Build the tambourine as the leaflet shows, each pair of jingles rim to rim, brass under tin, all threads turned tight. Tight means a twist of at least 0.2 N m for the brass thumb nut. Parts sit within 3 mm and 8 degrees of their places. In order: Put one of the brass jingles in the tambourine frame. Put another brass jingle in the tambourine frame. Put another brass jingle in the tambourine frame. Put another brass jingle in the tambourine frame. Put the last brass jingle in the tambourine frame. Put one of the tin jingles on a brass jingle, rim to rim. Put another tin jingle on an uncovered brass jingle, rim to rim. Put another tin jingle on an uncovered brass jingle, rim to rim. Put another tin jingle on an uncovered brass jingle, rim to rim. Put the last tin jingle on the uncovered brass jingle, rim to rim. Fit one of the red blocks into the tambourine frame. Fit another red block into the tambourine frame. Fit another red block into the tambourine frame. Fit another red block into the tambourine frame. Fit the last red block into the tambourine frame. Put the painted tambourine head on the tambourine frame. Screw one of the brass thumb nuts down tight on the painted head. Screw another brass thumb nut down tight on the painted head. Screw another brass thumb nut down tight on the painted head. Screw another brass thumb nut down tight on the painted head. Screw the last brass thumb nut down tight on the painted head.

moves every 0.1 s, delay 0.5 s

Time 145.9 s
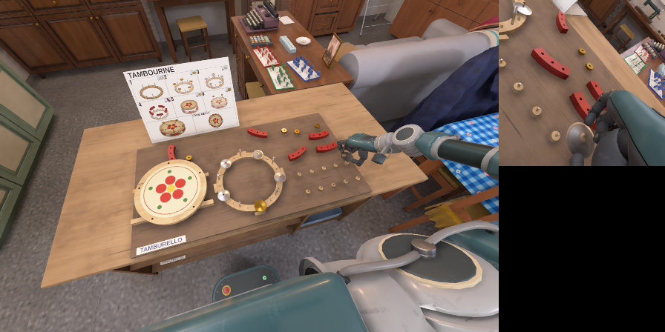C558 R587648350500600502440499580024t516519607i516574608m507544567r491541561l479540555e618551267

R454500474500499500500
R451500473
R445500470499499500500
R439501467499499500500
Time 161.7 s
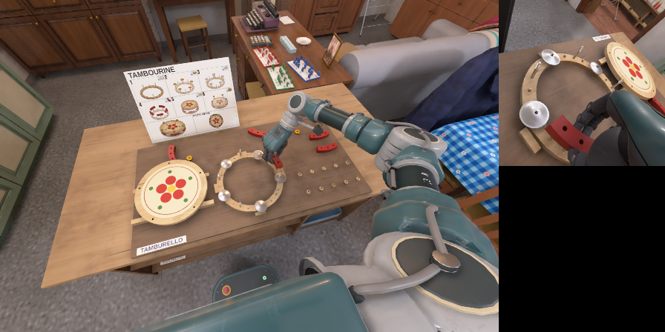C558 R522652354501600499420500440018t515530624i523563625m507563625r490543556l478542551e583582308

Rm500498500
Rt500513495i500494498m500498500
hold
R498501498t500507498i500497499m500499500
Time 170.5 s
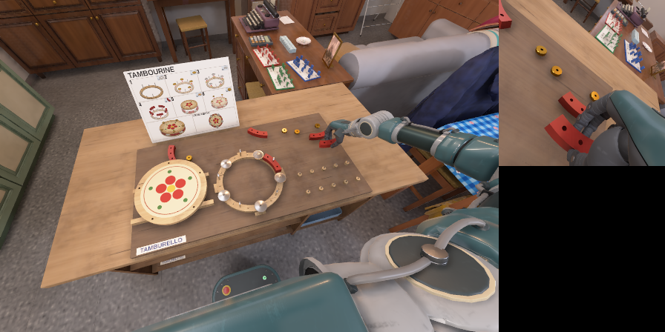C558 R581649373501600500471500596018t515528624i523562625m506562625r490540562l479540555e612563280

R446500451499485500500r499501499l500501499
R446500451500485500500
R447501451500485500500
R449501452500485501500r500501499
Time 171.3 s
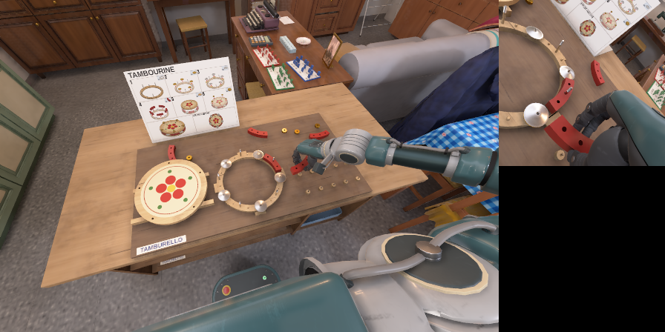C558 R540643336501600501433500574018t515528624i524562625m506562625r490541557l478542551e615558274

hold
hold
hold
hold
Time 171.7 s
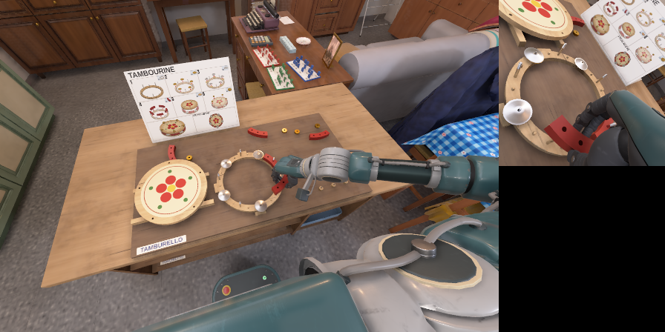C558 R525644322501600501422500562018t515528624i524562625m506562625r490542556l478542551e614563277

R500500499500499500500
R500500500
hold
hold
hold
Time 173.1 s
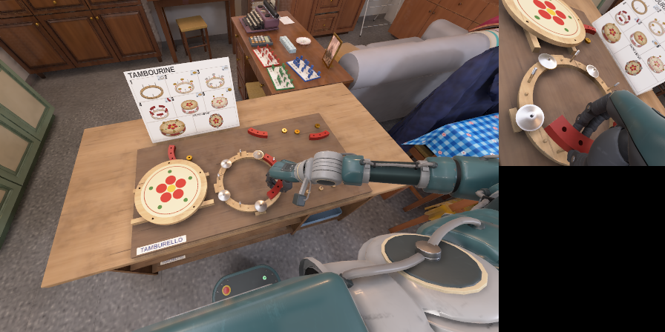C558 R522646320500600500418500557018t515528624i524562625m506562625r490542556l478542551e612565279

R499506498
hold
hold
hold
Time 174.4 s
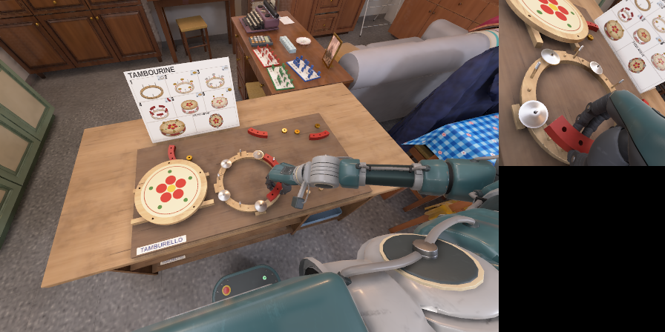C558 R522651320500600500418500557018t515528624i524561625m506562625r490542556l478542551e611567280

R499506498
R499513498
R499518498
R500517499
R500511499
hold
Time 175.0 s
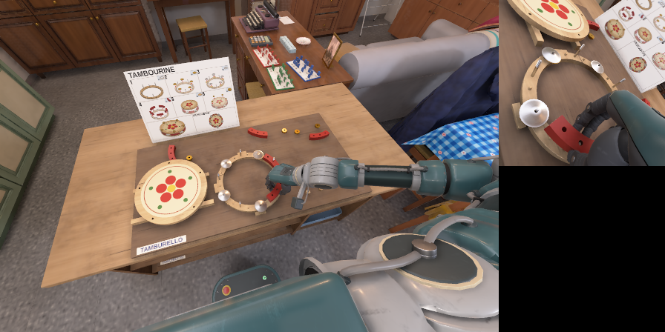C558 R521652320500600500418500557018t515528624i524561625m506562625r490542556l478542551e611567281

R499500499
hold
hold
Rt501512497i499495498m500495498
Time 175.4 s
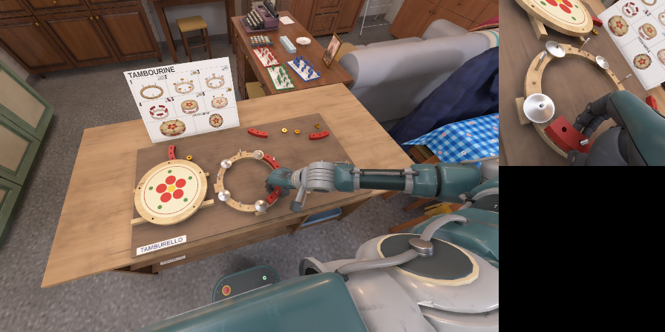C558 R522658320500600500418500557018t515528624i524561625m506562625r490542556l478542551e610571281

Rt500499500i500499500m500499500
Ri500501500m500501500
R499499499t500499500i500502500m500502500
R500493499t500499500i500502500m500502500
R500484499t500498500i500503500m500503500
R502470502500501500500t500494500i500508500m500508500r500499504l500499501
R506461508500504500500t500496500l500498505
R519468524500508500500r500497504l500499504
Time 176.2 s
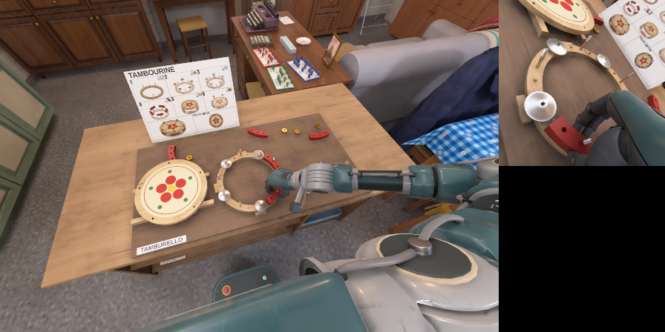C558 R522659320500600500418499557022t515526624i524563625m506563626r490542556l478542551e610571282

R531482540500511500500r500499505l500499502
R539494550500513500500t501500500l500500502
R540498553500514500500r500501503
R541500552501514499500r500500502
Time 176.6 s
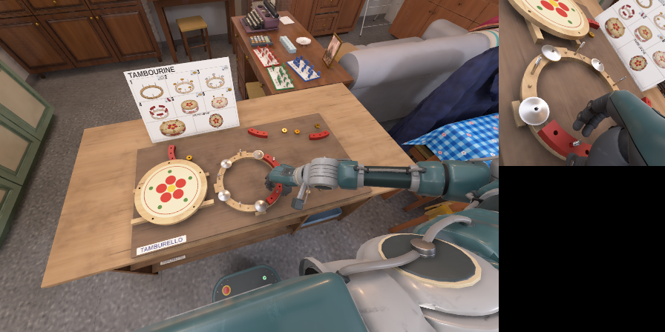C558 R523649322499600500419499559034t514521624i524570625m506571626r490541559l478540553e612565279

R541500552501514499500r500500502l501500502
R540499551501514499500
R540499552500514500500
R540500551500514500500l500499501
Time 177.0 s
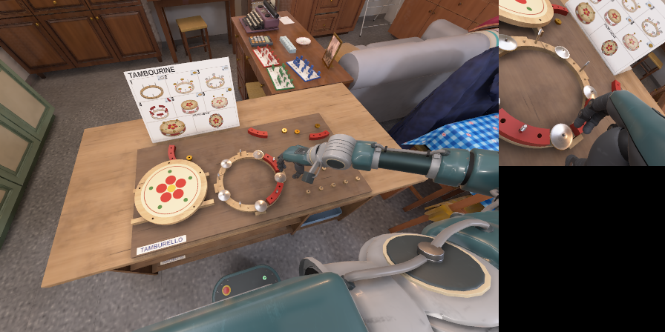C558 R535644337499600500428500570036t515521624i524572625m506572626r490540564l478540556e614561277

R540500551501514499500e490508517
R540499551501514499500e487509521
R539500551501514499500e484511524
R536508547501514499500e481515525
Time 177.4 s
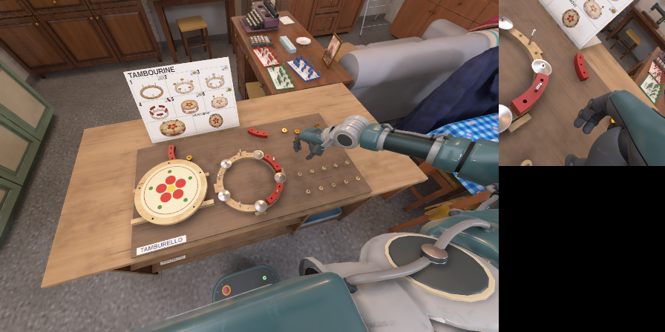C558 R551644358500600500443500582036t515521624i524572625m506572626r490540566l479540558e613562279

R530516539501513499500
R519521524501510499500
R508521510501507499500
R501513500
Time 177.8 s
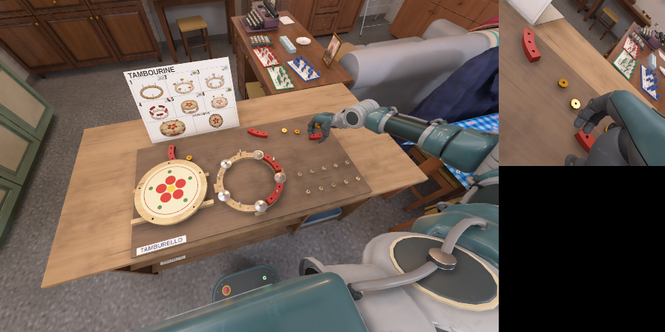C558 R569644382500600500462500593036t515521624i524572625m506572626r490540566l478539559e607566288

R499505498
hold
hold
hold
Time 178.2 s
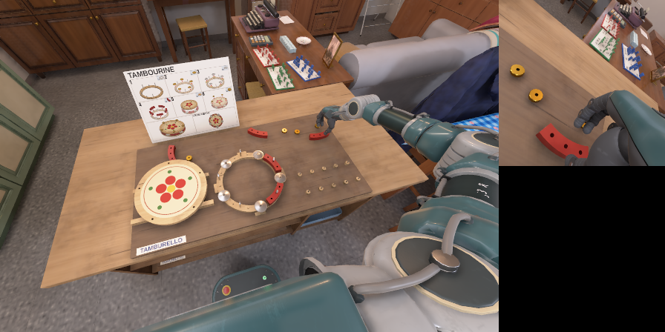C558 R578652393500600500476500597036t515521624i524572625m506572626r490540566l478539559e601572294

hold
hold
R498498497
hold
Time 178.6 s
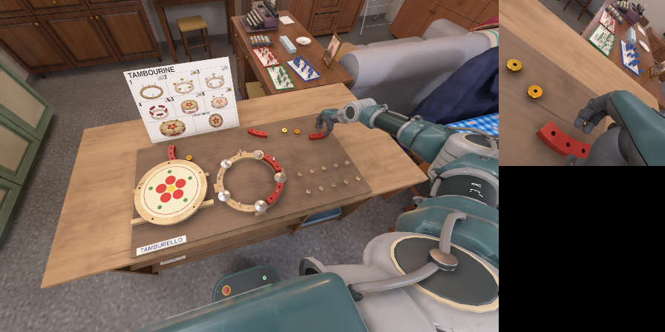C558 R578653393501600500477500597036t515521624i524572625m506572626r490540566l478539559e600573295

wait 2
R499505499
R499512499
R499517499
R499517499
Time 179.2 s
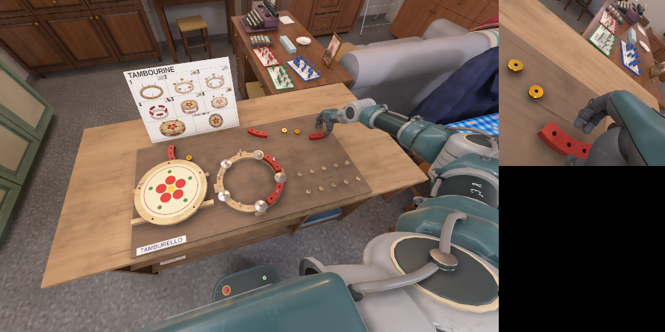C558 R578653393501600500477500597036t515521624i524572625m506572626r490540566l478539559e600572295

R499514499
R499509498
R499503499
hold
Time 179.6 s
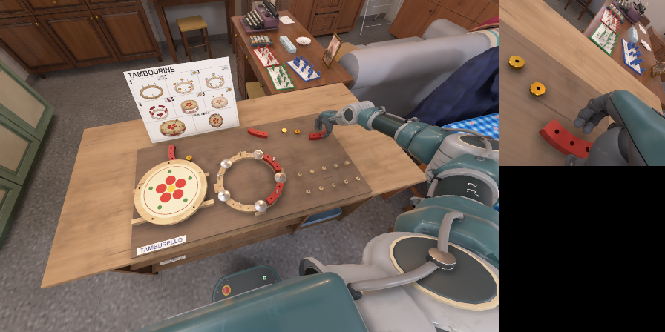C558 R578657393501600500476500597036t515521624i524572625m506572626r490540566l478539559e600574295

hold
hold
Rt500505500i500495500m501494500
R499499498500501500500
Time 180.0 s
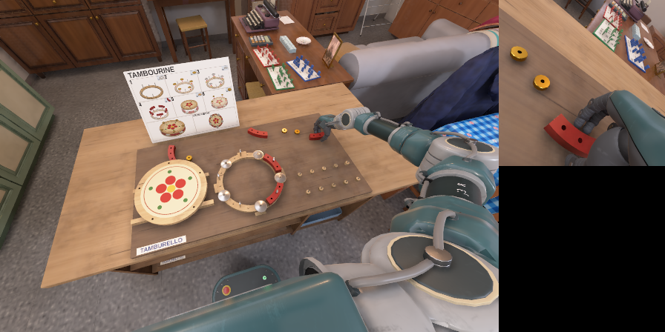C558 R578662393501600500476500597036t515521624i524572625m506572626r490540566l478539559e597577296

Ri500495500m500494500
R499498498500500500500t500504500i500495500m500494500
Rt500504500i500495500m500494499
Rt500504500i500495500m500494499
Rt500501500i500499500m500499499
Rt500509498i499497499m499496498r500500499
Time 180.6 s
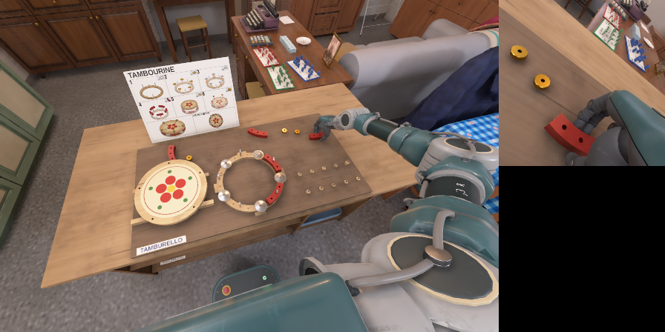C558 R578662393501600500477500597028t515525624i524568625m507568626r490540566l478539559e597577296

R498494498t501518494i499493497m499492496r500500497l501501498
R498487498t502524492i498490496m499489495
R499474499500501500500r500500497l501501497
R498463497500502500500i498489497m500488496r500500497
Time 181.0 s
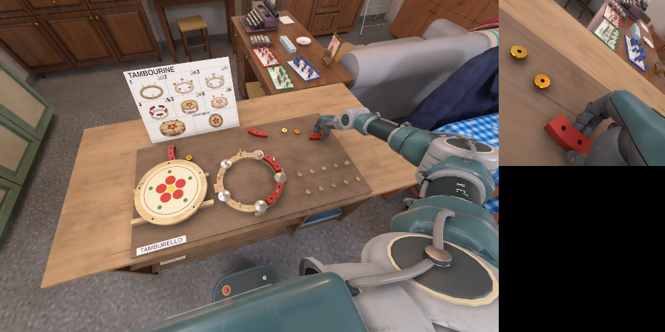C558 R578662393501600500477500597021t515527625i524563626m507562626r490540566l478539559e597577296

R487456487500505500500r500500497l500500498
R473459473500507500500r500500497l500500498
R459474460500508500500
R452489453500509500500m499488495r500501497l500501498
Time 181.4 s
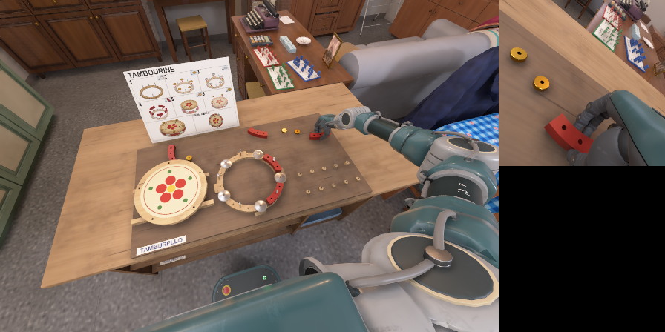C558 R578660393501600500477500597019t515529624i524563625m506562625r490540564l479540558e598576296

R448500450499509500500
R447500451499509500500l500501498e502500497
R448501450499508500500r500501498l500501498
R448500450499508500500
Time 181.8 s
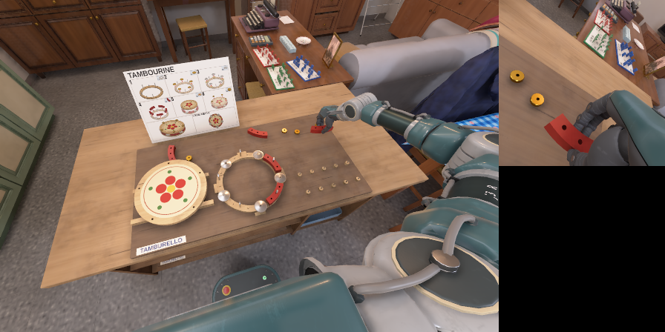C558 R572643387501600501484499599018t515529624i523562625m507562626r490540560l479540554e606567289

R448500450499508500500
R448500451500509500500r499502499
R448501450500509500500
R448501450499508500500e474527522
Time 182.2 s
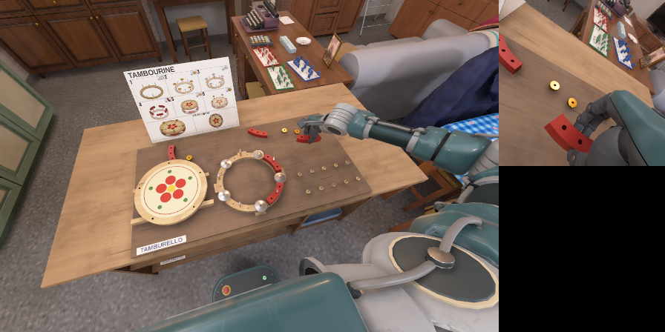C558 R552642368501600501496499600018t515529624i523562625m506562626r490541557l478541552e608566287

R448500450499508500500e467530525
R448500450499508500500e458535526
R448502449499508499500e450541524
R450502451499508499500e444542520
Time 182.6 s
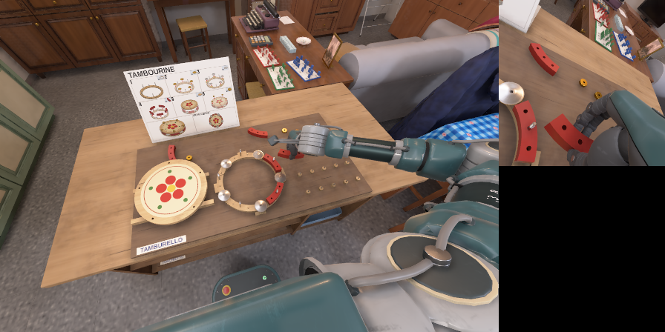C558 R534642351501600501506498600018t515529624i523562625m506562626r490542556l478542551e605571290

R458501459499507499500e449535514
R468501468499506500500e457523511
R473502473499505500500e459499523
R477504477500504499500e457479534
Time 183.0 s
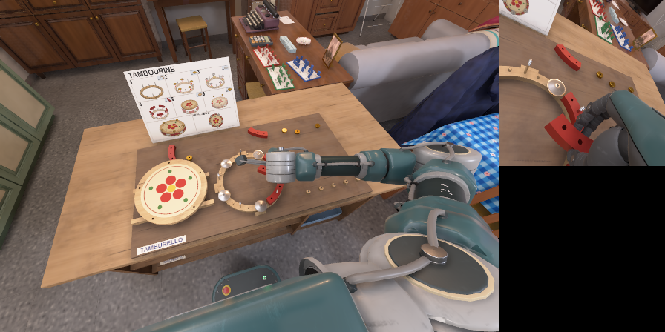C558 R514642332500600502518499598018t515529624i523562625m506562626r490543556l478542551e592584299

R481507483500503498500e461475531
R487508489499503499500e473484518
R493505493
hold
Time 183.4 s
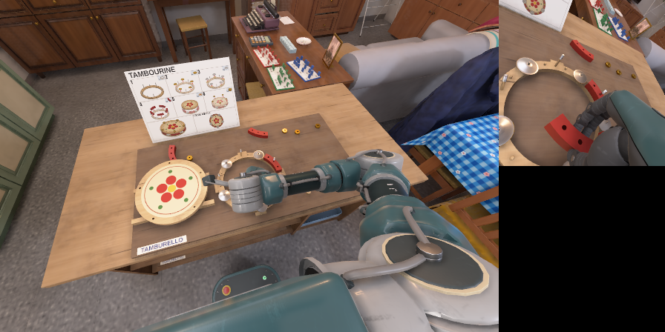C558 R498643315500600501528499596018t515529624i523562625m506562626r490543556l478542551e572598306

hold
hold
hold
hold
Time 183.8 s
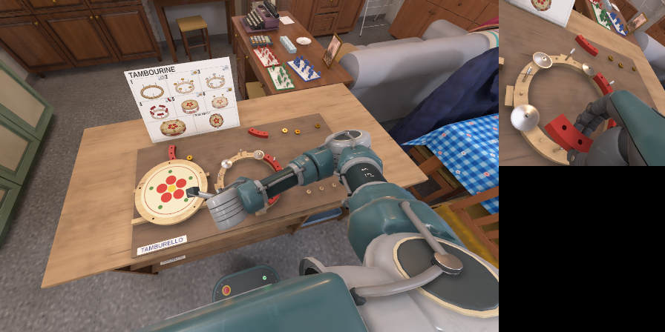C558 R490645308500600501533499594018t515529624i523562625m506562626r490543556l478542551e557591316

hold
R500500500
hold
hold
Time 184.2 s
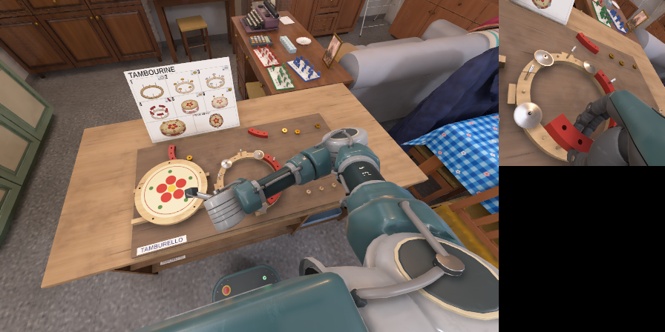C558 R490645308500600500533500594018t515529624i523562625m506562626r490543556l478542551e556591316

Rt501522493
hold
R499500498501499500500
R499500499501496500500
R498500500502492500500
R499501501502493499500
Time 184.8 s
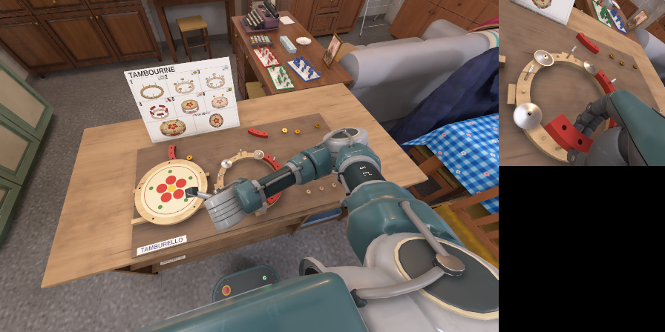C558 R490646308500600500533500594018t515529624i523562625m506562626r490543556l478542551e556591316

hold
R499501500500499500500
R499501500
R499503499
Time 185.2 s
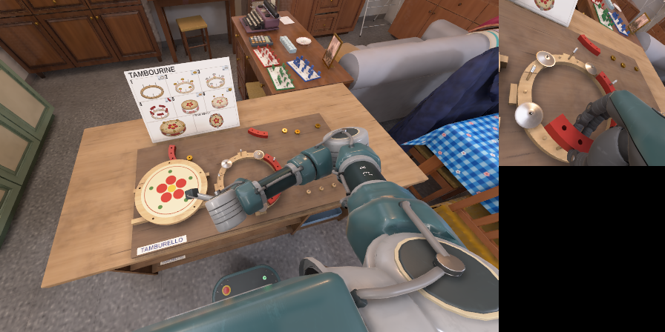C558 R490646308500600501530499595018t515529624i523562625m506562626r490543556l478542551e557591316

R500505498
R499505498
R499505499
R499504499
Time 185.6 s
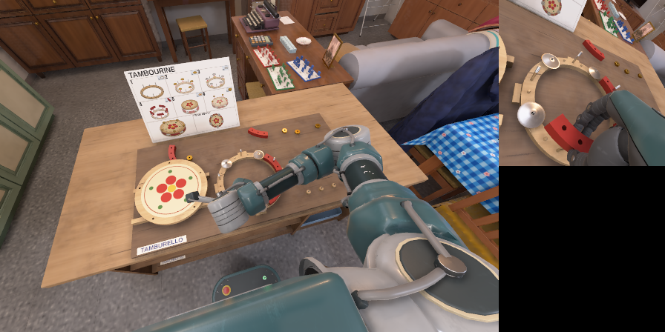C558 R489646309500600502525498597018t515529624i523562625m506562626r490543556l478542551e557590317

hold
hold
hold
R500501499
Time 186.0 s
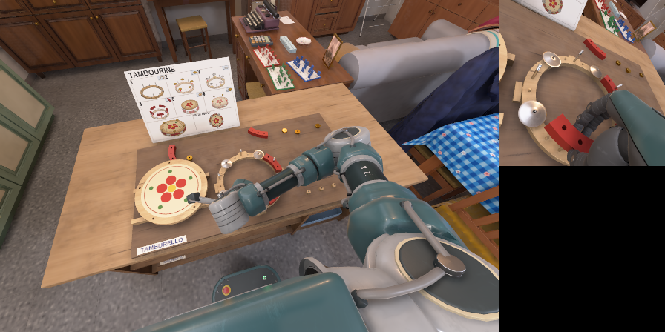C558 R489648308500600502525498597018t515529624i523562625m506562626r490543556l478542551e557590316

R500504499
R499506499
R499505499
R499503499
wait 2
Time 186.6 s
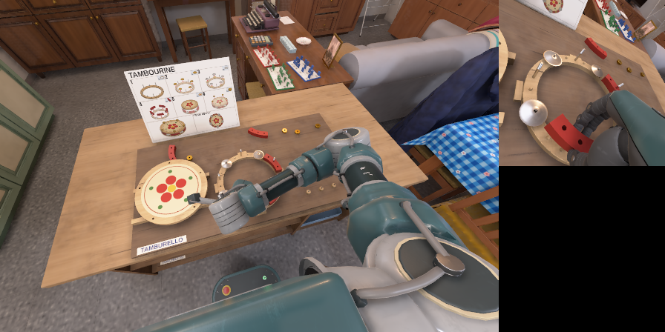C558 R489649309500600502525498597018t515529624i523562625m506562626r490543556l478542551e558591316

hold
R499506498e499499501
R499513498
R499518499
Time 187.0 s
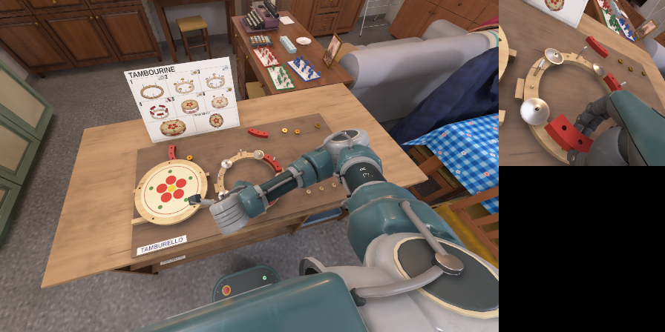C558 R489651309500600502525498597018t515529624i523562625m506562626r490543556l478542551e558592316

R500517499
R500511499
hold
hold
Rt500517495i500493498m499491496
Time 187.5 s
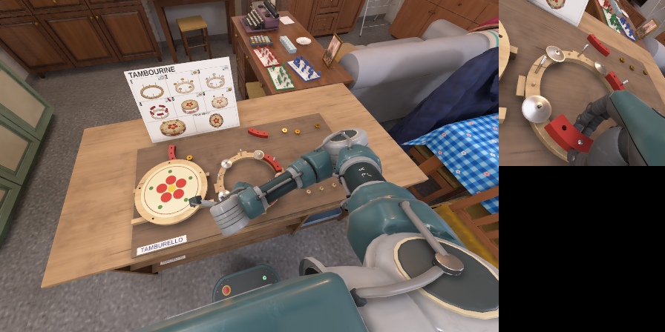C558 R489654308500600502525498597018t515529624i523562625m506562626r490543556l478542551e557592316

Rt500506499i500497499m500497499
Rt500499500i500501500m500501500
R499499499t500499500i499501500m500501500
R499494499t500499500i499502500m500502500
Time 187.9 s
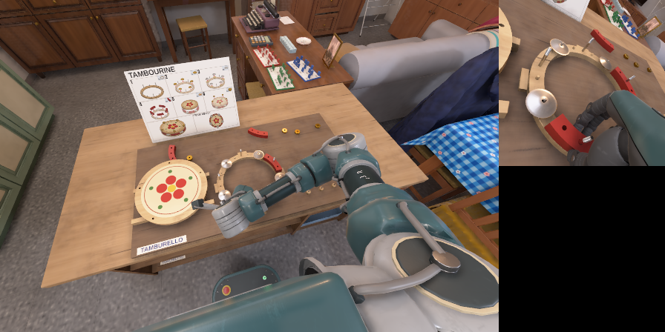C558 R490658309500600502525498597019t515528624i524562625m506562626r490543556l478542551e557594314

R499485499t500498500i500502500m500502500
R500471499t500495500i500506500m500507500r500499501l500499501e501488506
R500460498t500494500i500507500m500508500r500499502l500500503e501483509
R499451499500500500500t500497500m500506499r500498506l501498505e500479511
R499450499499499500500i501503500r500499504l500499503e497468515
R499458499l501498504e495463517
R499471500r500498503l501499504e495467514
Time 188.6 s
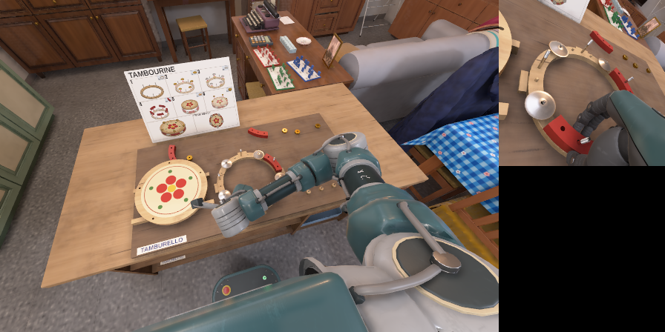C558 R489656309500600502525498597024t515526625i523565625m506564626r490543556l478542551e557593315

R499486499r500498503l501499503e497481508
Rr500499503
Rl500500501
hold
